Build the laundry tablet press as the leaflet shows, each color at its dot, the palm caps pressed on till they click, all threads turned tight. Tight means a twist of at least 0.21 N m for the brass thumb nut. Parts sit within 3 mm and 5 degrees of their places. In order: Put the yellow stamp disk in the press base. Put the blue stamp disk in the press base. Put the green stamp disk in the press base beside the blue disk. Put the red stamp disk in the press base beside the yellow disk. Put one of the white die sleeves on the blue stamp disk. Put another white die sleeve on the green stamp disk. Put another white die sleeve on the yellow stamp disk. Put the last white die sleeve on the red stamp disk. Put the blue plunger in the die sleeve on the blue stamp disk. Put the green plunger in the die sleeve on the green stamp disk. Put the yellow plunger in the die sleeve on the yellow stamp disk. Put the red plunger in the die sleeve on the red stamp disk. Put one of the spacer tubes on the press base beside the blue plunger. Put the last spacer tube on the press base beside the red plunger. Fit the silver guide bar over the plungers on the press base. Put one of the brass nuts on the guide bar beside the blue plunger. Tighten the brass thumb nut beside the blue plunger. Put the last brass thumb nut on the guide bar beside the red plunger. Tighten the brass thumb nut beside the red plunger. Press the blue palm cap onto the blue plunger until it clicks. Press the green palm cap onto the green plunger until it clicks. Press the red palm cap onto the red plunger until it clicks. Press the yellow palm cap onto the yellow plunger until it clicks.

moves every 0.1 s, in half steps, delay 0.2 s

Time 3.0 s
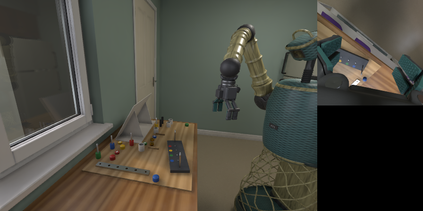C516 R581564434500600500518500402112e638457528

hold
R500498500
R500492500e500492500
R500482500e500482500
R500474500e500474500
R501468498e500468500
R500462500e500462500
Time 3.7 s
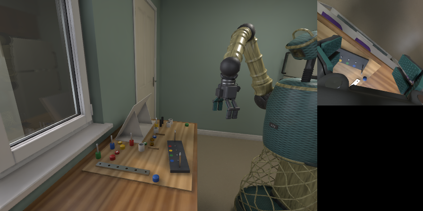C516 R580561434500600500518500402112e638454528

R500454500e502458501
R502448501e503456502
R503450499e503456502
R500458500e500458500
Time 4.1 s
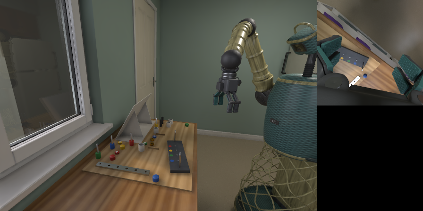C516 R580551434500600500518500402112e639445529

R500462500e498460499
R500460500e498460499
R500458500e500458500
R500456500e500458500
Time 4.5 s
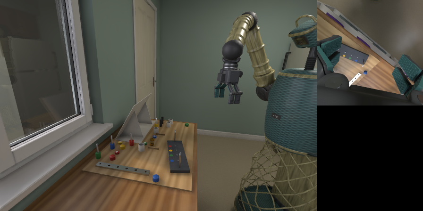C516 R581543434500600500518500402112e639436529

R501458498e500458500
R501458498e500458500
R500460500e498458499
R500458500e500456500
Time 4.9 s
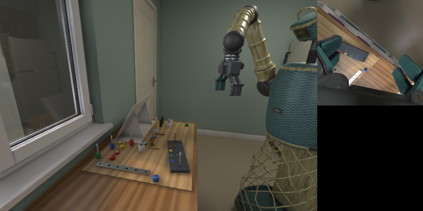C516 R581533434500600500518500402112e639427529

R500456500e500456500
R500456500e500456500
R500456500e500458500
R500458500e500458500
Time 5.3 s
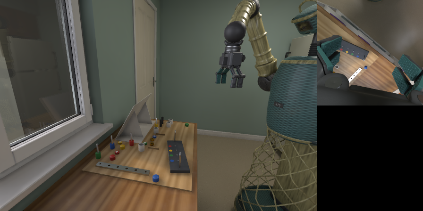C516 R580523434500600500518500402112e639418529

R501456498e500458500
R501458498e500458500
R500458500e500458500
R500458500e500458500
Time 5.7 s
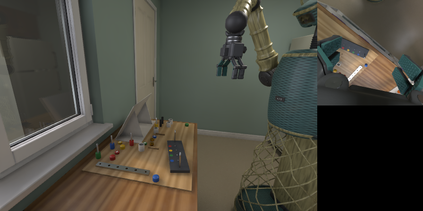C516 R581514434500600500518500402112e639409529

R500458500e500458500
R500458500e500458500
R500458500e500458500
R501460498e500458500
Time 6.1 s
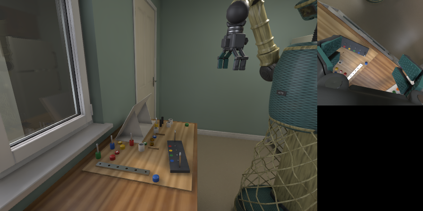C516 R580506434500600500518500402112e639400529

R501458498e500458500
R502458501e500458500
R502456501e502458501
R500460500e500460500
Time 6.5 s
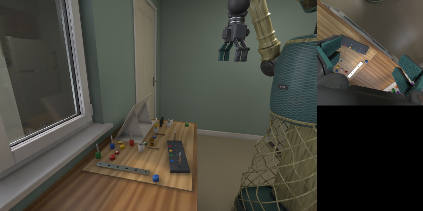C516 R581496434500600500518500402112e639391529

R500464500e498460499
R500470500e495460497
R501478498e497468498
R501486498e498482499
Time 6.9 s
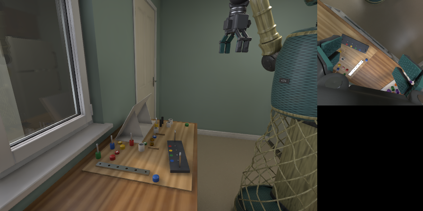C516 R581488435500600500518500402112e638382528

R500494500
hold
hold
hold
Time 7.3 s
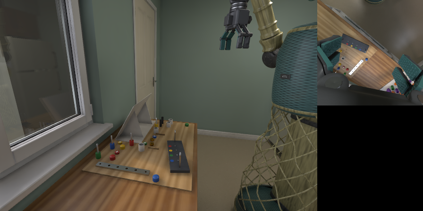C516 R581487434500600500518500402112e638380528

hold
B500500502
B500500509
B500500520
R502498497 B500500532
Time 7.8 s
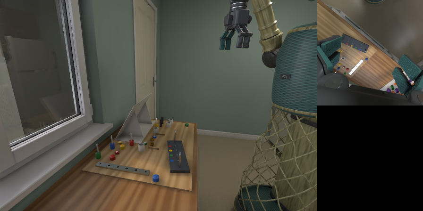C516 R581486434500600500518500402112e638380527

R502500494 B500500543
B500500553
B500500561
R501498498 B500500568
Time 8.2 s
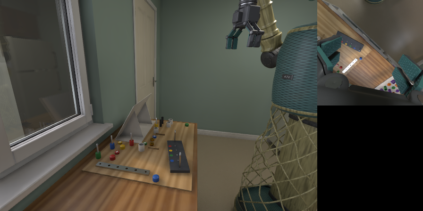C516 R587486418500600500528500404112e634380516

B500500573
B500500577
B500500579
B500500579
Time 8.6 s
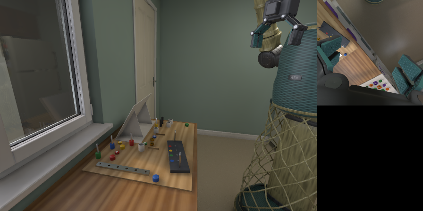C516 R605486390500600500548500412112e630380494

R503500499 B500500577
B500500574
B500500569
B500500563
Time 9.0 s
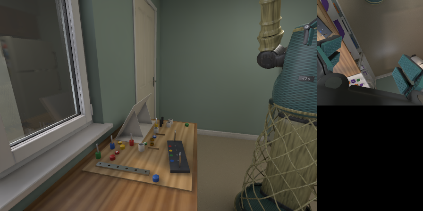C516 R631486363499600500567501426112e632380471

R499498502 B500500556
B500500546
B500500536
R498498503 B500500525
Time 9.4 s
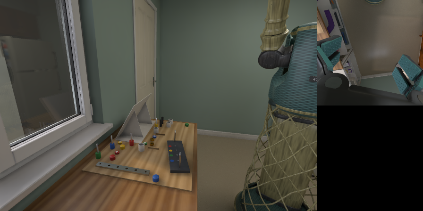C516 R656486347499600500579501439112e636380454

B500500513
R496500502 B501500504
B505500500
B511500499
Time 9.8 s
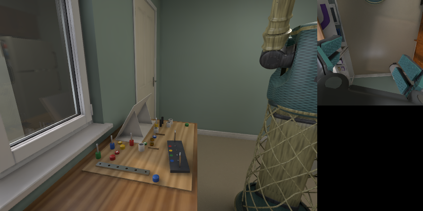C516 R665486343499600500583501444112e637380450

B517500499
B522500500
B527500500
B533500500
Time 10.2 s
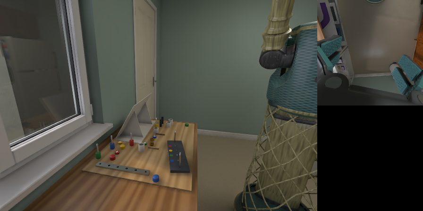C516 R661486339499600500583500444112e633380444

B538500500
B544500500
B548500500
B552500501
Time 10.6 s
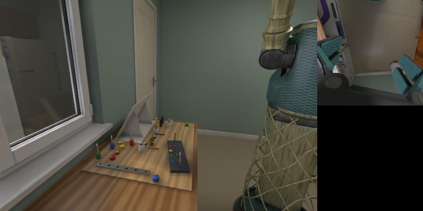C516 R651486325499600500583500444112e624380431

B555500501
B558500501
B562500501
B564500500
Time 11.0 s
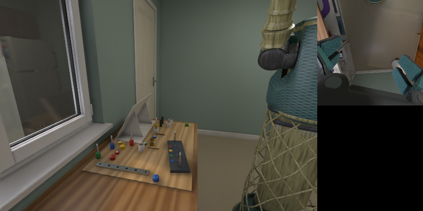C516 R640486308499600500583500444112e611380411

B566500500
B569500501
B569500501
B569500501
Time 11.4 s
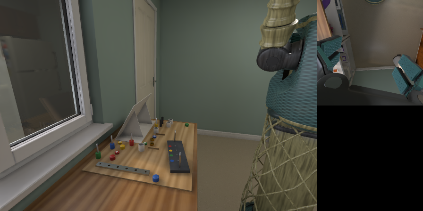C516 R625486284499600500583500444112e595380388

B570500501
B570500501
B568500500
B567500500
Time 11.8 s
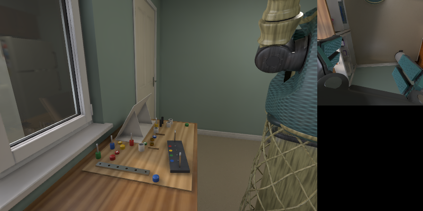C516 R608486259499600500583500445112e579380363

B565500501
B563500501
B560500501
B558500500
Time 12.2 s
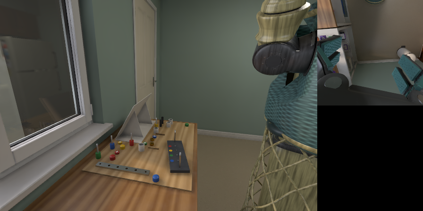C516 R592486235500600500583500445112e563380339

B553500500
B550500500
B545500501
B540500501
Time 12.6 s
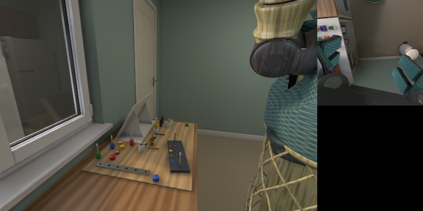C516 R579486215500600500583500445112e550380320

B535500501
B530500500
B525500500
B520500500
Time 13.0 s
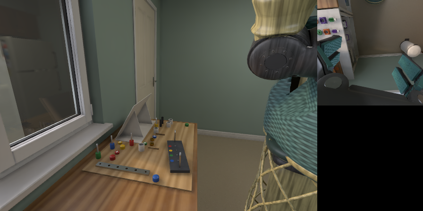C516 R570487201500600500584500445112e541380307

B514500500
B508500500
B502500499
B500500494
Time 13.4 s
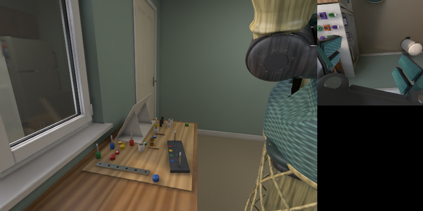C516 R565487194500600500584500445112e538380301

B500500487
B500500479
B499500472
R498500503 B500500465
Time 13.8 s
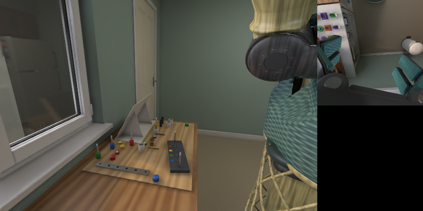C516 R561486197499600500582501442112e536380304

B500500458
R499498502 B500500451
B500500445
B500500439
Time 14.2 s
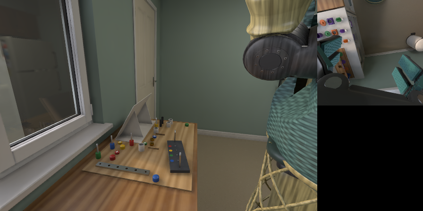C516 R546486205499600500575500434112e533380316

B500500435
R501498503 B500500430
B500500426
B500500423
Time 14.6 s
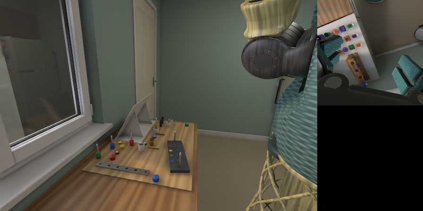C516 R522486223500600500562500421112e530380336

B500500419
B500500418
B500500416
B500500416
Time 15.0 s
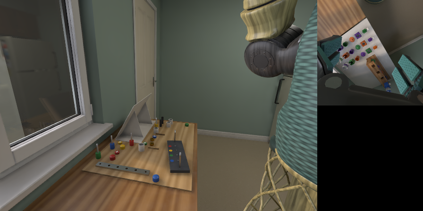C516 R495486256500600500539500408112e532380360

B500500416
B500500416
B500500417
B500500419
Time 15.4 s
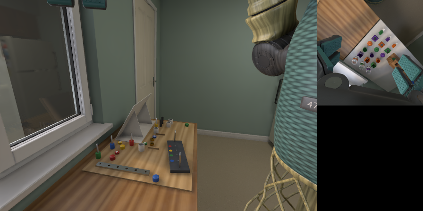C516 R478486293500600500514500401112e540380384

B500500423
B500500427
B500500429
B500500434
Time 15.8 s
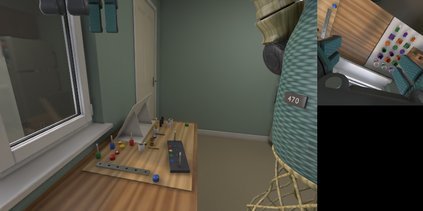C516 R472486325500600500493500400112e552380404

B500500440
B500500445
B500500451
R499500497 B500500458
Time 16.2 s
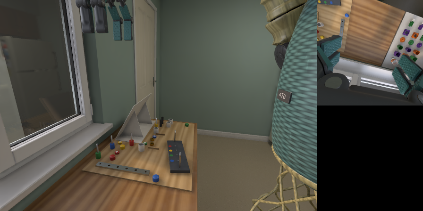C516 R472486356500600500474500403112e566380417

R499500497 B500500465
B500500472
R499500497 B500500479
B500500487
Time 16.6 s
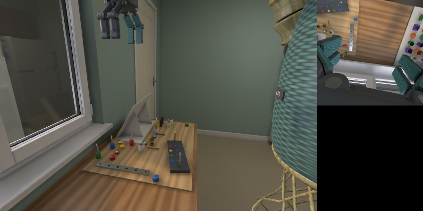C516 R475486375500600500463500407112e574380424

R499500494 B500500494
hold
hold
hold
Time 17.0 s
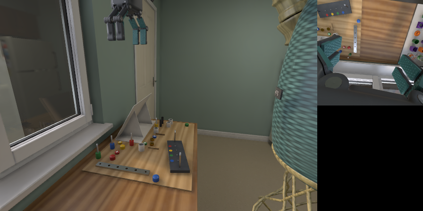C516 R476486379500600500460500408112e576380425

hold
R498504513
R492512529500496500500
R484524555500486500500
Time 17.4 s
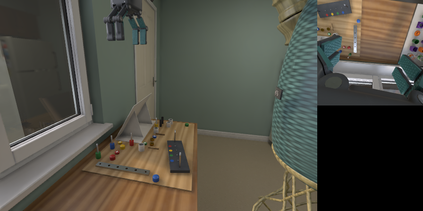C516 R476486379500600500460500408112e576380425

R479534580500472500500
R477542593500452500500
R476542595500438500500e477554603
R475542592500430500500
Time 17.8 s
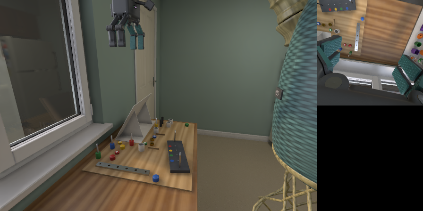C516 R473492393500600500474500403112e573385438

R475542589500428500500
R477542586502428501500
R479542587502428501500e491566586
R479542587500428500500
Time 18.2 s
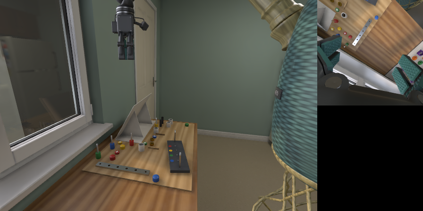C516 R467501413500600500526500404112e569399459

R476544588499428502500
R476544588500426500500
R478544585502428501460e495568564
R478544585502428501460
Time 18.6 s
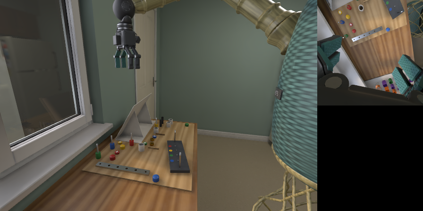C516 R462511432500600500573500431112e568414476

R477546586502428501460
R477546586499428502460
R478546585500428500469e500568546
R478546585502426501500e498568542
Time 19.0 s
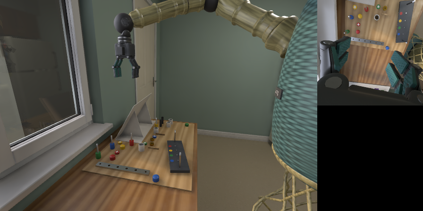C516 R458520451500600500598500479066e567428488

R478548585502426501500e498564535
R477548583501428503500e497560529
R477548583499428502500e495560525
R478550585500428500500e490562522
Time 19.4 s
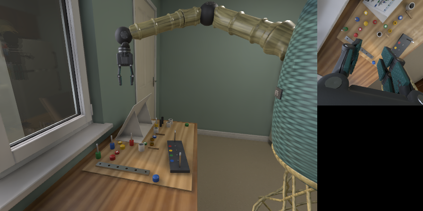C516 R453531470500600500594500533045e566443496

R477552586502432501500e490558518
R477552586502448501500e486556513
R479548580502466501500
R483536556502482501500
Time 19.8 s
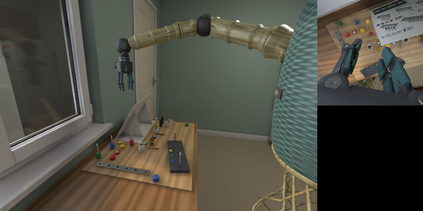C516 R448542489501600500566500575045e564456499

R489522534
R494506513
hold
hold
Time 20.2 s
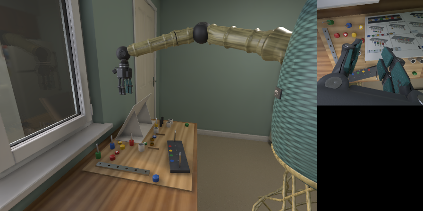C516 R445549501501600500557500582045e562461500

hold
R502496487
R506492470
R514498441502502501500
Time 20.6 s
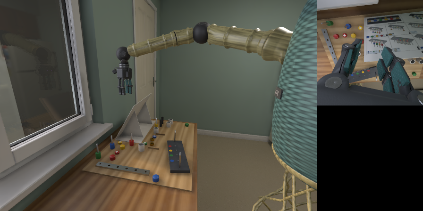C516 R445549500500600500557500582045e562461500

R520510419502504504500e512484504
R523522404509508508500e512478501
R522534401513514514500e505472493
R516550409516516516500e488474482
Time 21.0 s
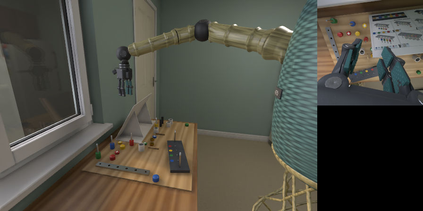C516 R448550487498600502559499581045e564456500

R508566428517518517500e475486476
R497586454517518517500e463502472
R486600481517518517500e454520471
R481608504517518517500e450534470
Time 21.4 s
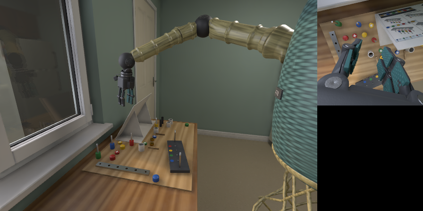C516 R451562469487598516569497572045e559453495

R476608517516518519500e448544469
R475604526518520520500e448548466
R473602532519520518500e449558468
R471600538516514516500e457570475
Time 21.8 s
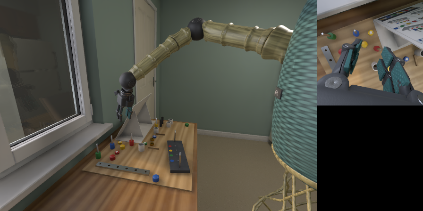C516 R445588472477592532580499560045e548462488

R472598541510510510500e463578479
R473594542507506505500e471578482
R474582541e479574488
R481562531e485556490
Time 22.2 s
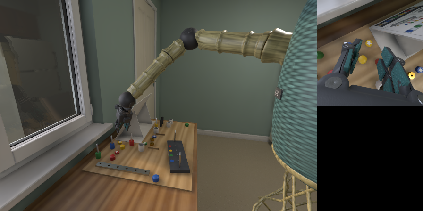C516 R440607478474587541584500554045e539478483

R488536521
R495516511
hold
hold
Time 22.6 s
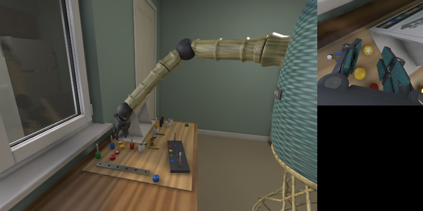C516 R436618484474587542585500553045e537486481

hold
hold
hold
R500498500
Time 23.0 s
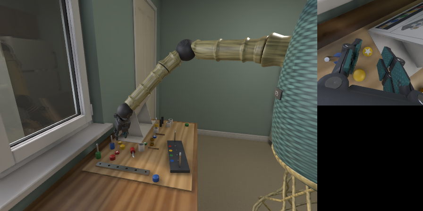C516 R436618484473587542585500553045e537486481

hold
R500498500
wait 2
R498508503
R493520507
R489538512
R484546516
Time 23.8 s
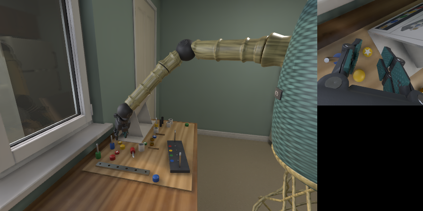C516 R436619485473587542585500553045e536488481

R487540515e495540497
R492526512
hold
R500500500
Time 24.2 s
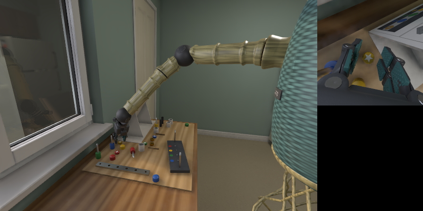C516 R433628488474587542585500553045e535496479

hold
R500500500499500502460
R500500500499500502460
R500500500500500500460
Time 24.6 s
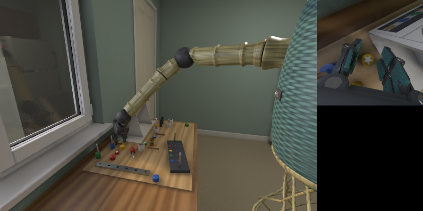C516 R433629489473587542585500553045e535496479

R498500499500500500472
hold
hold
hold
